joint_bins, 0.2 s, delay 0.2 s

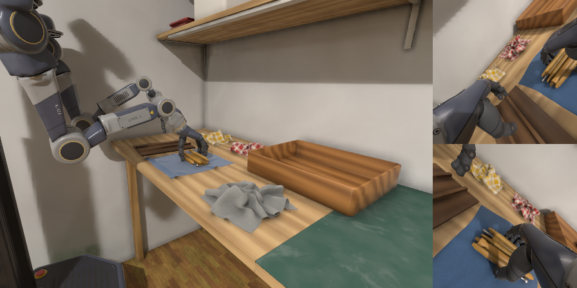R joints -44 22 36 86 -12 -67 -2, 540 -66 776, 1 0 -100, 99 16 1, 61, tips 15 9 124, 21 85 125, 4 85 125, -13 85 122, -28 88 109. L joints 0 22 -9 99 5 -83 -1, 529 131 848, 0 0 -100, -98 20 0, 60, tips 15 -9 124, 24 -84 126, 6 -84 125, -10 -40 66, -22 -39 59. Torso joints 553. Base. Camera 226 -893 1070, 44 86 -27, 89 -46 1

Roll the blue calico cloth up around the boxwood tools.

128 128 128 130 128 125 128 162 128 128 128 128 128 128 128 128 128 128 128 128 128 128 128 128 128 128 128 128 128 128 159 128 128 128 128 128 128 128 128 128 128 128 128 128 128 128 128 128 128 128
